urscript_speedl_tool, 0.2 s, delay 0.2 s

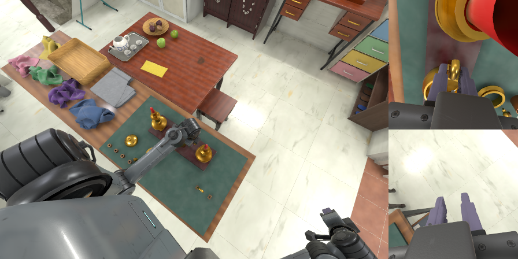R 531 661 -102, 50 82 26, 46 0 -89, 26. L -14 798 239, 0 100 0, -58 0 -81, 21. Base. Camera 978, 0 93 37, 100 0 0

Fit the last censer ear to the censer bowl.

speedl(in_tool([0.000, 0.000, 0.000, 0.00, 0.00, 0.00]), a=5) # right
rq_move(184) # right
speedl(in_tool([0.001, 0.002, -0.055, 0.00, 0.00, 0.00]), a=5) # left
rq_move(175) # left
set_base([0.000, 0.000, 0.00])
